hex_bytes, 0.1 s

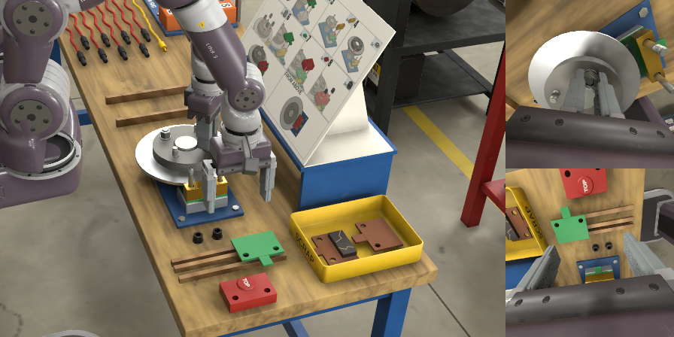R 24 909 1153, 0 100 0, -93 0 -36, 94. L -38 965 1407, 0 100 1, -36 1 -93, 19. Base. Camera 1070, 3 59 81, 100 -6 0

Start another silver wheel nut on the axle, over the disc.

800800800800800800010800800800800800800FEA800800800
